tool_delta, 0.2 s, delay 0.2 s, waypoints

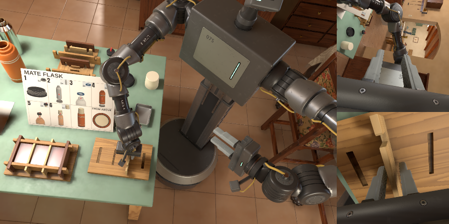R -14 1233 449, 0 100 0, -100 0 8, 23. L 244 688 326, -65 24 72, -7 -96 27, 32. Camera 1286, 12 86 50, 99 -14 0

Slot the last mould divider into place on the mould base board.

R483496432500499500500 L499500501500500500500
